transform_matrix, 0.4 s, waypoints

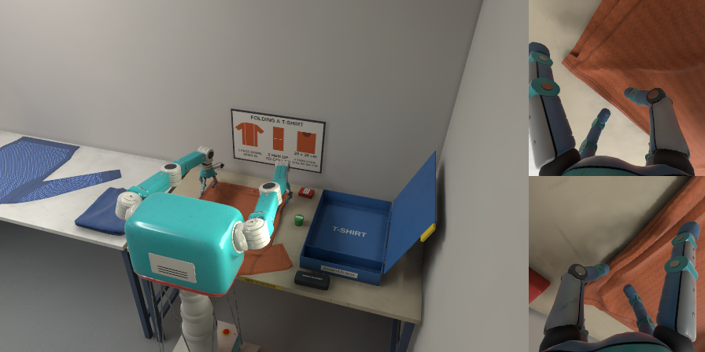R 646 -217 31, 1 -1 -100, 0 100 -1, 33, tips 0 -23 123, 93 0 111, 0 23 123, -91 0 113. L 645 207 36, 1 0 -100, -1 -100 0, 33, tips 0 23 123, 96 0 108, 0 -23 123, -91 0 113. Base. Camera -1082 -687 1456, 78 25 -58, 31 -95 -1
right matrix: -1.000 0.003 0.013 0.646 0.003 1.000 -0.010 -0.217 -0.013 -0.010 -1.000 0.031; gripper: 0.033; thumb: 0.000 -0.023 0.123; index: 0.093 0.000 0.111; middle: 0.000 0.023 0.123; ring: -0.091 0.000 0.113
left matrix: 1.000 -0.010 0.012 0.645 -0.010 -1.000 0.001 0.207 0.012 -0.001 -1.000 0.036; gripper: 0.033; thumb: 0.000 0.023 0.123; index: 0.096 0.000 0.108; middle: 0.000 -0.023 0.123; ring: -0.091 0.000 0.113
base: 0.000 0.000 0.000

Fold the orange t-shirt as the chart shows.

right matrix: -0.999 0.003 0.039 0.634 0.003 1.000 -0.015 -0.216 -0.039 -0.015 -0.999 0.015; index: 0.096 0.000 0.108; ring: -0.095 0.000 0.109
left matrix: 0.999 -0.011 0.036 0.636 -0.011 -1.000 0.004 0.206 0.036 -0.004 -0.999 0.016; gripper: 0.032; ring: -0.095 0.000 0.109
base: 0.000 0.000 0.001
